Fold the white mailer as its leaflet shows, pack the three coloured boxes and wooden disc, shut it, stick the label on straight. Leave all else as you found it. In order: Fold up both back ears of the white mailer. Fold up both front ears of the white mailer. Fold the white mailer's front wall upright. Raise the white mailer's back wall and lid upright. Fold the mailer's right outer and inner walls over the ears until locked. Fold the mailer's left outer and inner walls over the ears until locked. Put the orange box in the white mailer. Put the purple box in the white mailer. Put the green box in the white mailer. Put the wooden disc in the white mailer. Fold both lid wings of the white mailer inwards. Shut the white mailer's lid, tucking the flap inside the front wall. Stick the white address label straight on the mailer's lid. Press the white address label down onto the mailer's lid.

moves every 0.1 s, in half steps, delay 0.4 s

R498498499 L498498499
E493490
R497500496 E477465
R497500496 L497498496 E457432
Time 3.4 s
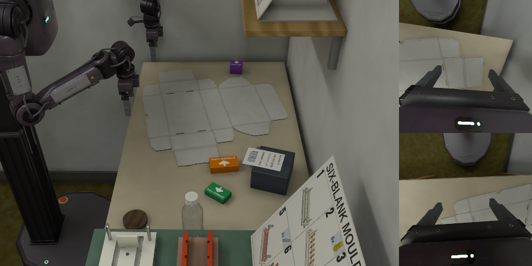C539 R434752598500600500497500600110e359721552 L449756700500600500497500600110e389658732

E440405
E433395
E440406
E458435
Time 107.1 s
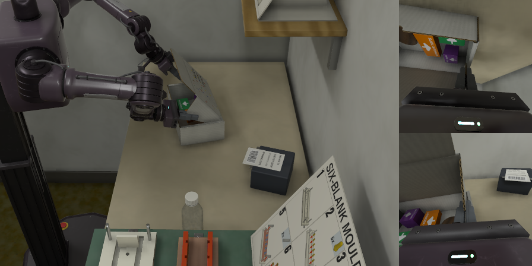C539 R497765596596524516516504401003e460686527 L479764661562577513475503597003e384680702

L493502508
L493502508
R499498497 L493496502
L473462492502502501500
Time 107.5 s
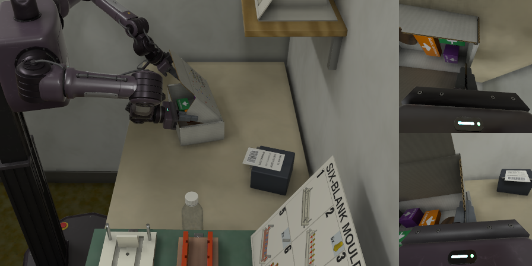C539 R496765596596524517516503401003e460686527 L479764661562577513476503597003e384680702

L449432482504506501500
L446430473508516502500
L456440465514526502500
L468450463516532503500
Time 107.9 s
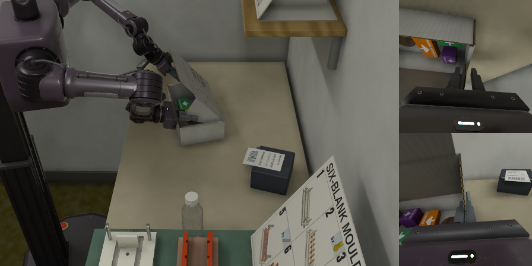C539 R497765596596525516516504401003e460686527 L476761661561578513477502597025e381679703

L474454463516532503500
L473458464516532503500
L471456464516532503500e498482499
L469456465516532503500
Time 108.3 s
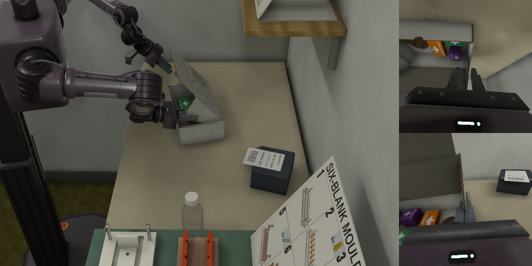C539 R496765596596524516516503401003e460686527 L467749656562578510491495599025e374676704

L475458465518532502540
L491460468518532503540
L512460474516532503540
L529462480516532503540
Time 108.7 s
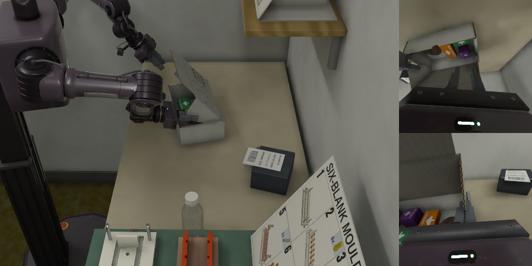C539 R496765596596525516516503401003e460686527 L461739648562578504516483597025e372672704

L539462481516532503540
L543462482516532503540
L543462482516532503530
L543462482516532501500
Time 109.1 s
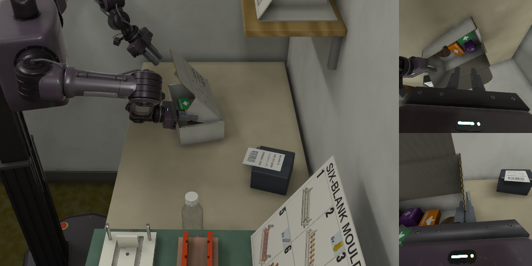C539 R496765596596525516516503401003e460686527 L461731643561579498539471587031e377670704

L543462484516532501500e540478485
L541462483516532503500e541470481
L541464483516532503500e544476478
L540474485516532501500e539486481
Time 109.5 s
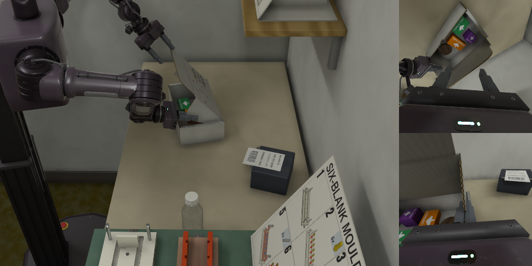C539 R496765596596525516516503401003e460686527 L471723639558581493560463571065e386666701

L539490489516532501500e538490480
L537512495516532501500
L528534498515528505500
L497548495512518514500
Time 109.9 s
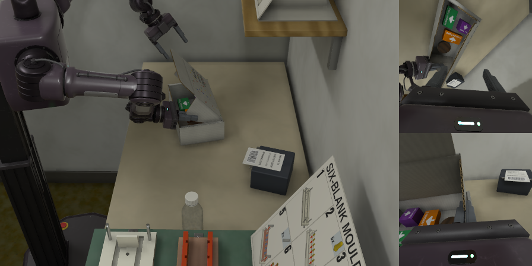C539 R496765596596524516516503401003e460686527 L481715636554583489576457549083e395661697

L472556489509506524500
L468566488508500530500
L474578490508500534500e554498462
L480588490510500535500e557478453
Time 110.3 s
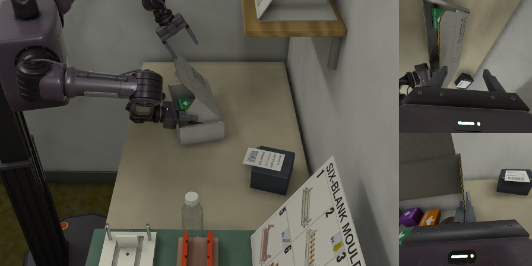C539 R496765596596525516516503401003e460686527 L488720636549587488586455525083e401661694

L488590492509498532500e562482442
L503582499509498532500e564492436
L514568502507498531500e567500425
L504534501505500531500e553492431
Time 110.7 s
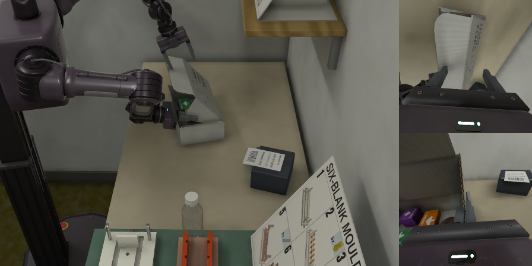C539 R496765596596523516515503401003e460686528 L482735634527596493595475521082e412659686

R499500497499500502520 L486498498502500528500e534482446
L476478497498498520500e514474467
L476468497499500510500e502468482
L482476498e502480488
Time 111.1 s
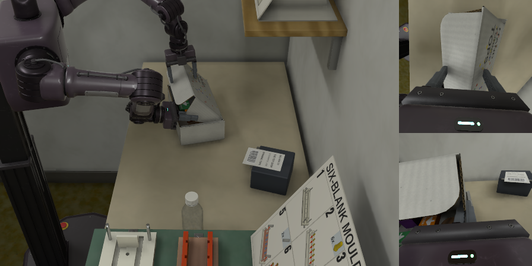C539 R496765596596524516516504401003e460686528 L484750633500600499598500521084e424657672

R492496498 Le502492492
R459488491
R427482486
R423482485500502500500 L499500497500498500500
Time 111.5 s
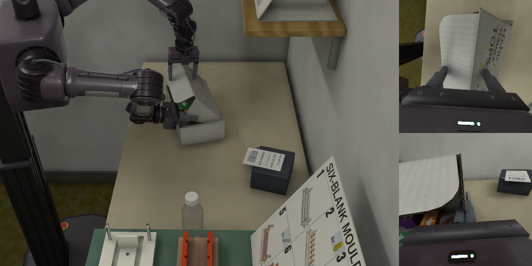C539 R496765596596524517517504401003e460685528 L481745633491600498597509521083e425651668

R442484484
R475490465
R505498445499500502507
R523510446502496515500
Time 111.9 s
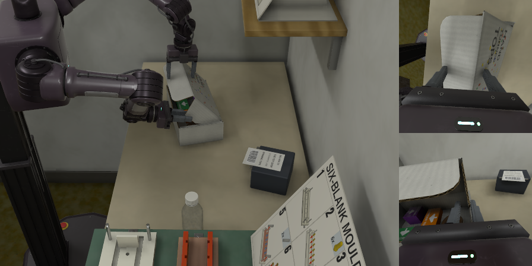C539 R484762594596524516516503401023e460686527 L480745633490599498597510521083e425650668

R530518457502494528500
R533518466502492534500
R536516473501490536500e488484396
R541514483502490534500
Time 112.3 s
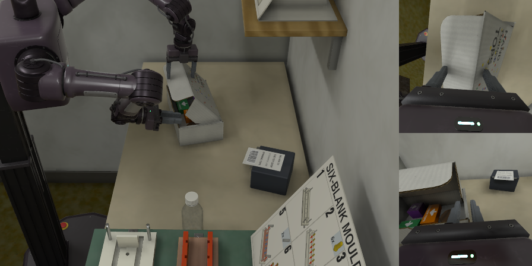C539 R483762585594529517516504401023e461681521 L480745633490599498597510521083e425650668

R549512492502492534500
R556510501502492534500
R561508506501490536500
R562506515501490536500
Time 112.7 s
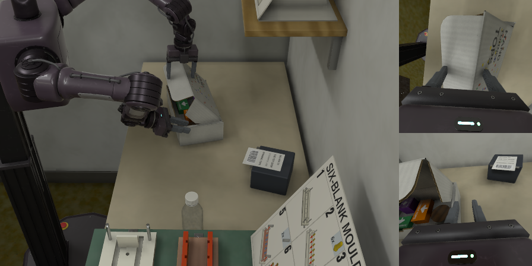C539 R491765579584549522520510403030e459677500 L480745633490599498597510521083e425651668

R564504518501492536500
R562504521502492534500
R564502522502492534500e519492554
R561502525501490536500e521490567
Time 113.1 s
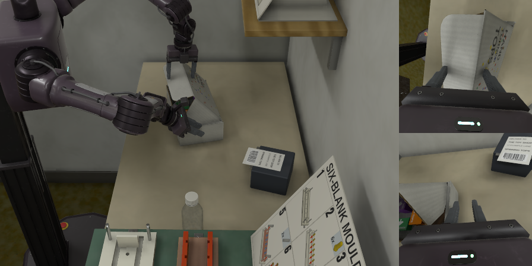C539 R506768580564571529523517404030e456681491 L480745633490599498597510521083e425650668

R555502532502490534500
R541504544501492532500
R528508557501494530500 L497498501
R516504549502496520500
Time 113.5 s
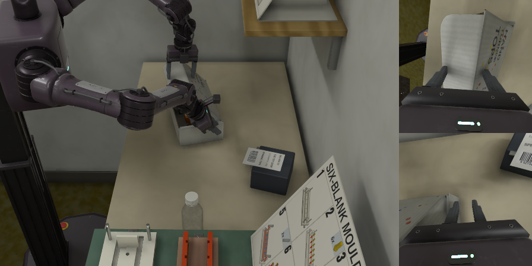C539 R520769585541585533524525406030e459680501 L480745633490599498597510521083e425651668

R506498523501498509500
hold
hold
hold
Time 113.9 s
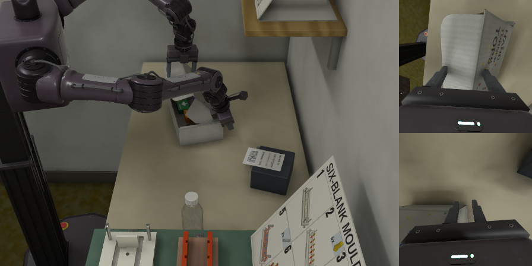C539 R528771595522591535523531408030e461682522 L480745633490599498597510521083e425651668

R495500494 L497500495
R493500489e500496500 L497500491500502500500 B502501502
R489498482500502500500 L495500484 B505502505
R489498474500504500500 L492500479500504500500 B507502508
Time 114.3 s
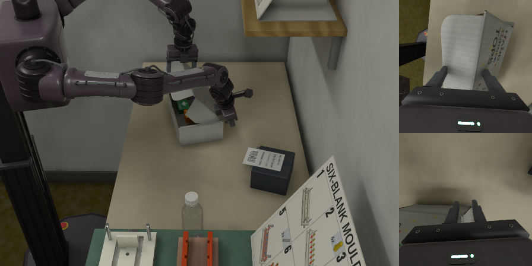C539 R528771596520591536522531408030e461682523 L480745633490599498597510521083e425650668

R486502466500504500500 L491502474500504500500 B509503510
R484500459500506500500 L489502469500504500500 B511504512
R479498455500506500500 L487500464501506498500 B512505513
R478498452500506500500 L486500461501506498500 B513505514
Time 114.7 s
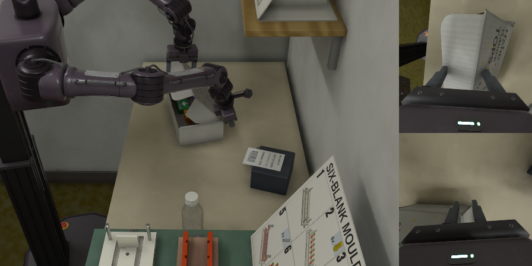C539 R528771596520591536522531408030e464680521 L480744633490599498597510521083e426650669

R478498450500506500500 L484500460500506500500 B514505515
R476498449500506500500 L483500460500506500500 B514505515
R477498448500506500500 L485500460500506500500 B514505515
R476498452500504500500 L485500462500506500500 B513505515
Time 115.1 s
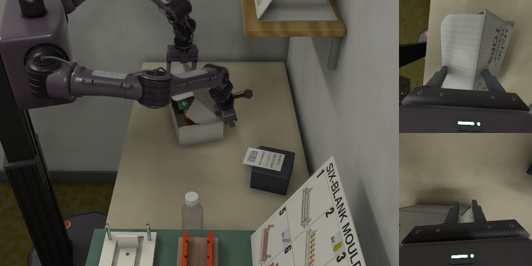C539 R528771596520591536522531408030e470680516 L480745633490599499597510521083e428650672

R480498455500504500500 L487500464498506499500 B512504514
R480498459500504500500 L487500469 B511504512
R482498466498504499500 L488500473501504498500 B510503511
R485498474498504499500 L490500478 B508503509
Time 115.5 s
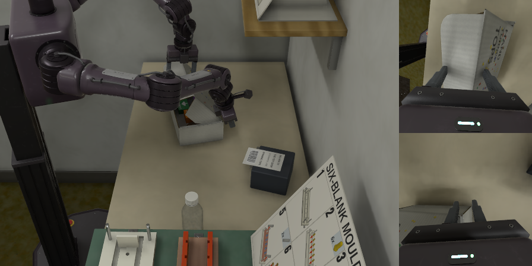C539 R528771596520591536522531408030e476679512 L480745633490599498597510521083e431650676

R491498481 L493500486500502500500 B506502506
R494498489500502500500 L494500493500502500500 B503501503
R495498497
L496498498
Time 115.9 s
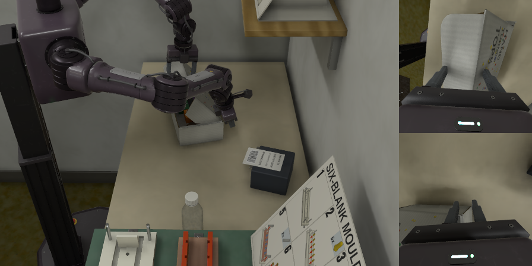C539 R528771596520591536523531408030e480678511 L480745633490599498597510521083e432651679

hold
hold
R497500501
hold
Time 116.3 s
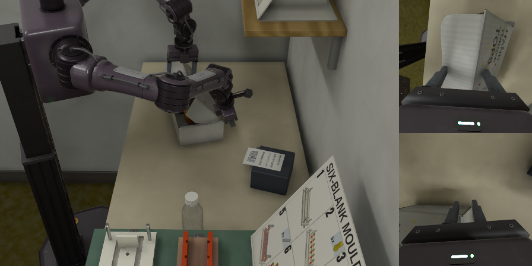C539 R528771596521591536523531408030e480678510 L480745633490599498597510521083e433651679

hold
R492504545500498509500 L497498501
R486510591501496516500
R479514610500494518500
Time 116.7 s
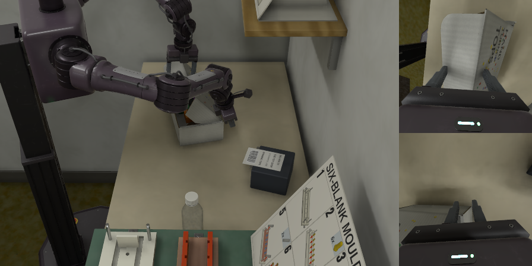C539 R528771596520591536522531408030e480678510 L480744633490599498597510521083e433651679

R477514606501496516500
R475512601502496514500
R474512598500496513500 L496500500
R475512599500496513500
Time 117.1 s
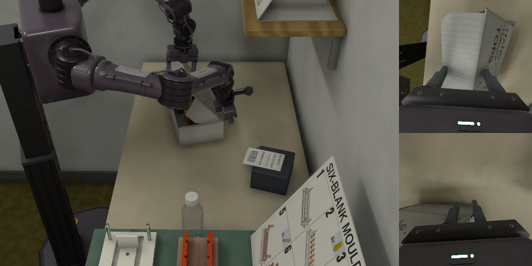C539 R526773611510593536522534408030e483681525 L480744632490599498597510521083e433651679

R477512591501498512500
R483506556501498507500
hold
hold
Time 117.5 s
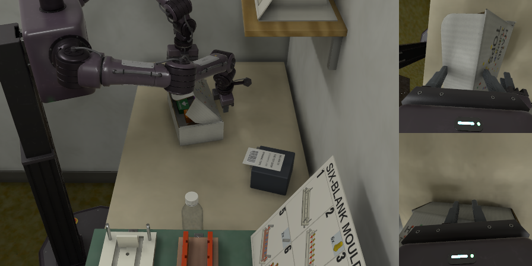C539 R521776634499593537521537409030e482685549 L480744633490599498597510521083e433651679

R501498494
hold
hold
hold
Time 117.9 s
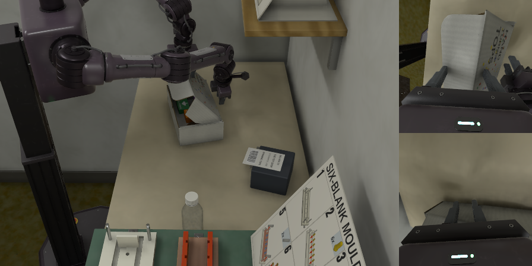C539 R519777641495593537520538410030e480687558 L480744633490599498597510521083e433651679

hold
R495498497
hold
R496498498
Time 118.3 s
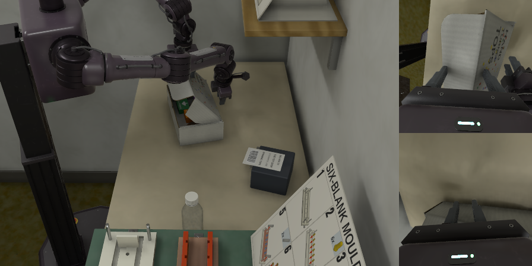C539 R520777641495593538520538410030e479687558 L480744633490599498597510521083e433651679

hold
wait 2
R485500491
R472498485 L498502499501500498500
R473498487 L497514496502500486500
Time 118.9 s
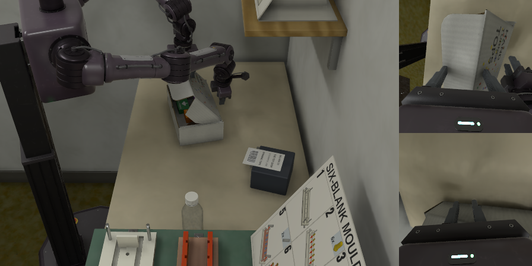C539 R519777641495593538520538410030e479687558 L480744633490599498597510521083e433651679

R481498493 L496528494502500472500
L498534495497500468500
R494498499 L503536499493498468500
L506534501493498472500
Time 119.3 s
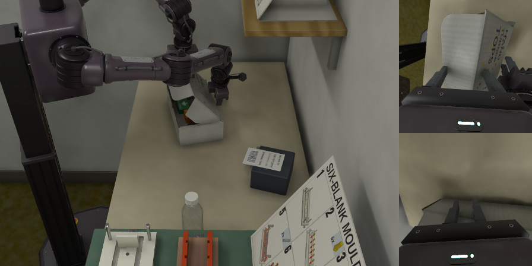C539 R516777639495593538520538410030e481687553 L480746633494600499598506521083e432651680

L508534502496500480500
L514534502497500488500
L516534503498500490500
L510534502497500483500
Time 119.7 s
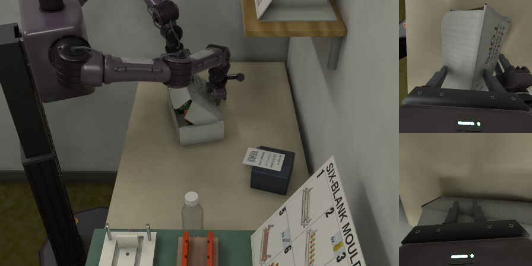C539 R515777639496593537520538410030e481687552 L481754632518598495596483522083e427656689

L500534500495500478500e486524520
L496528500497500483500
L496524500
L496520498504500511500
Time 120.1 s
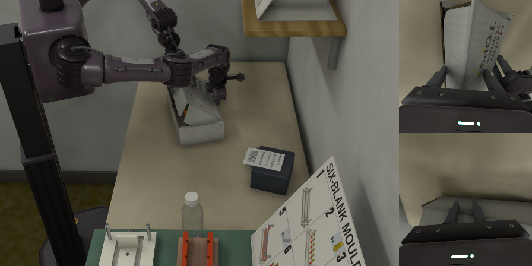C539 R515777639495593538520538410030e481687552 L484761633526596493594476523083e426661692

L495518497508500526500
L490518493513500528500
R500496496500502500500 L486520493517498526500
R511470485509512495500 L486518493510500527500
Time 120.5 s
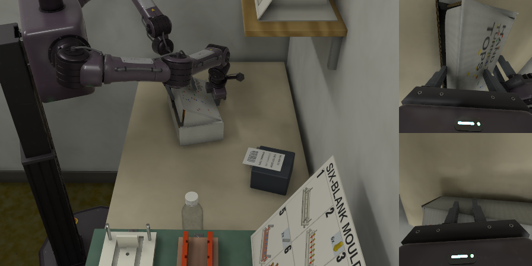C539 R514777639496593538520538410030e481687552 L483766633529596494594473523084e426663693

R525440470516524490500e516484415 L487516494500500529500
R526438455519530489500e512484400 L489518495496500522500
R518452447520530490500 L493520497497502516500
R514472438520528490500 L493518497
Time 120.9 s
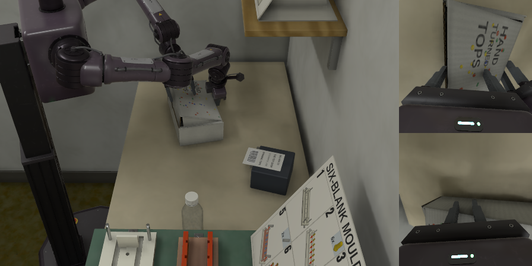C539 R515775638498592540518539410030e482686548 L481769633514599502597486522084e434664683

R511482430520528490500 L495512497
R506492421520530490500 L495510497498500504500
R505498418520530490500
R505502418520528490500
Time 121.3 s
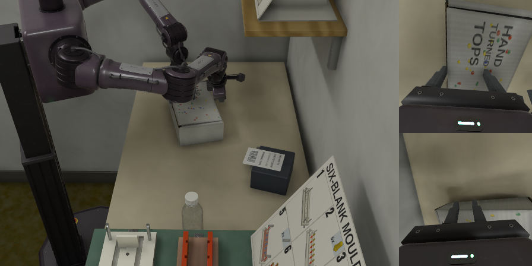C539 R521764625518583552500553415030e483685524 L481772632503600501598496522084e436666680

R506502417520528490500
R504500416519530489500
R504500416519530489500e450500432
R504500416520528490500e449496439
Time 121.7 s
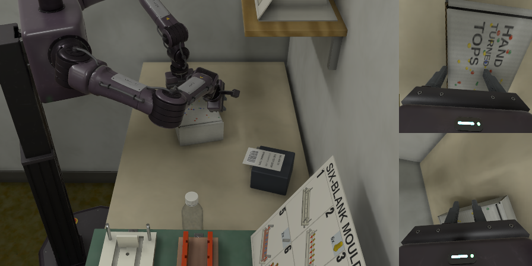C539 R522764609535574558488565425030e474688501 L481772632503600501598497522083e436666680

R504500416521528488500e450494446
R504500416519530487500e454498456
R504498416519530489500
R504500416520528490500
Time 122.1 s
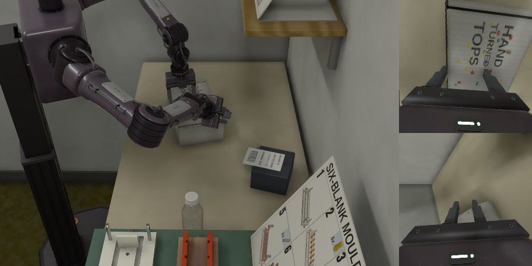C539 R524764588555560558477578441030e462688484 L481772632502600501598498522083e436666680

R505500414520530490500
R506502417519530487500
R507504419519530487500
R511510425519530489500
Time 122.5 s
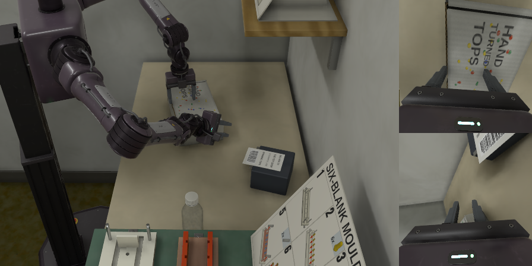C539 R525764571570548552473586457030e452687475 L481772632502600501598498522083e436666680

R515516434519530489500
R521524441521530488500
R521528450519528489500
R513518473510518494500
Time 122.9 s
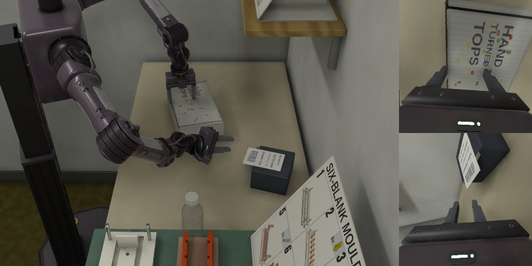C539 R526765553584535541473593476030e448689473 L481772632502600501598498522083e436666680

R503504493504506497500
hold
hold
hold
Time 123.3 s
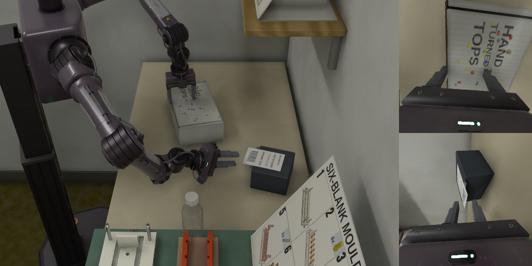C539 R531771542593524528477597493030e450697476 L481772632502600501598498522083e436666680

hold
R501498503
R502498505
Re508500506
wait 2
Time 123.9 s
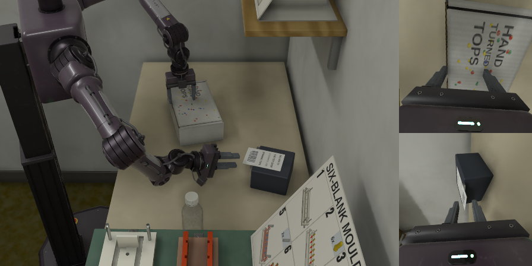C539 R531771542593524528477597493030e450697477 L481772632502600501598498522083e436666680

hold
R513504506500500500496 L511474501501500494460
R527508508500502500500 L532444508502498486460e495466502
R532506511 L561442520503498479460e497464496
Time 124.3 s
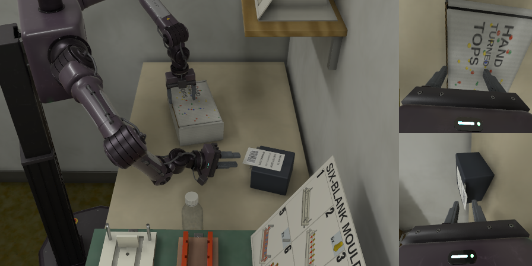C539 R531770543593524528477597493030e451697477 L481772632502600501598498522083e436666680

R531506510 L579460530504500478500
R530506512 L588470535506500478460
R526506510500500500475 L584476533505500480460
R514504507 L552486520502500486460
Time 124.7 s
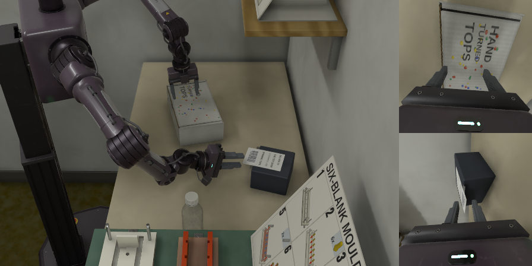C539 R537772544593524527477597493029e453699479 L491763635513599503597486522063e435661681

R504500502 L514494507501500494473
hold
hold
hold
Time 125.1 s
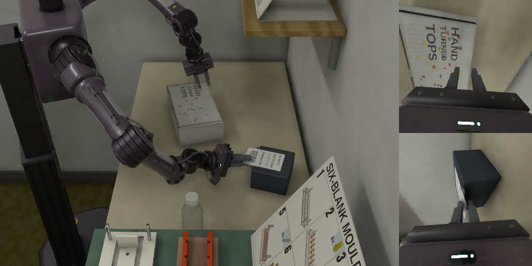C539 R542772546594522527478597494003e455700482 L505759640525597506594475522013e435660679

hold
hold
L502502501
L504502502
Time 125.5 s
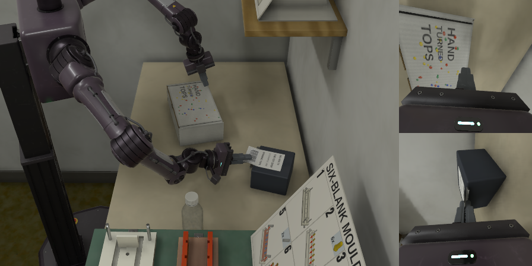C539 R542772546594521527480598495001e455701482 L505758640525597506594474522000e435660679

hold
hold
R497502501
R496486500
R491458500
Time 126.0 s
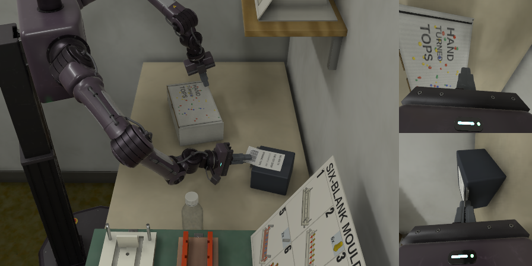C539 R542772546594521527480598495001e455701482 L505759640525597506594474522000e436660679

R485432504
R470420517499496502500
R453424538500490500500
R442448561498486499500
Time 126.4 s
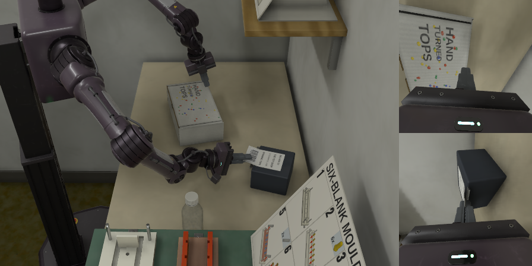C539 R542770546593523527477597494000e454697479 L506759640525597506594474522000e436660679

R435478578498482499500
R431496585500482500500e517514515
R430500588500482500500
R430498588501480498500
